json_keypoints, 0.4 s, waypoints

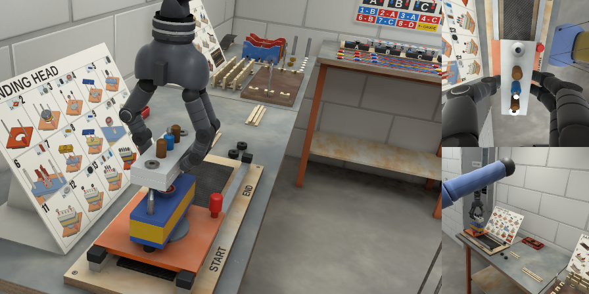R 661 39 205, 0 1 -100, -100 9 0, 49, tips 0 -36 176, 15 36 178, -15 36 178. Base. Camera 494 626 521, 12 -89 -44, -98 -19 10
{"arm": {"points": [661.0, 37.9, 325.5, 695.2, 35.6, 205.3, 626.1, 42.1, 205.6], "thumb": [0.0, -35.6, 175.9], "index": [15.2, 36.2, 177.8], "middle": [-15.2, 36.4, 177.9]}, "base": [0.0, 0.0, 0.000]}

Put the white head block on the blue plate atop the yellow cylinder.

{"arm": {"points": [661.0, 38.6, 304.9, 687.8, 37.1, 184.8, 633.6, 42.1, 185.0], "thumb": [0.0, -4.6, 164.9], "index": [15.2, 11.1, 170.8], "middle": [-15.2, 11.4, 170.9]}}
